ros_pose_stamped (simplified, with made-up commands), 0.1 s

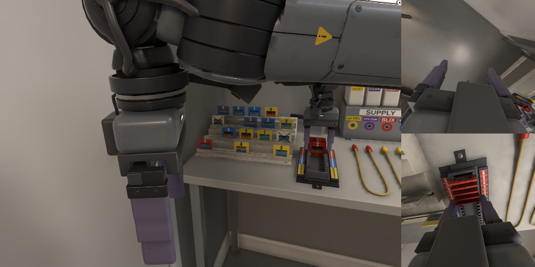R 148 -351 51, 0 0 -100, -93 36 0, 57. L 539 199 221, 0 0 -100, 0 -100 0, 94. Base. Camera 487 438 397, 4 -94 -34, -100 -2 -6
right_pose: {position: {x: 0.1482, y: -0.3506, z: 0.0512}, orientation: {x: 0.566, y: -0.825, z: 0.002, w: 0.001}}
right_gripper: {position: 0.0565}
left_pose: {position: {x: 0.5388, y: 0.1991, z: 0.2210}, orientation: {x: -1.000, y: 0.000, z: 0.000, w: 0.000}}
left_gripper: {position: 0.0940}
base: {forward: 0.0000, left: 0.0000, turn_left: 0.000}

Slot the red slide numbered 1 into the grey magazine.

right_pose: {position: {x: 0.1482, y: -0.3506, z: 0.0592}, orientation: {x: 0.566, y: -0.825, z: 0.002, w: 0.001}}
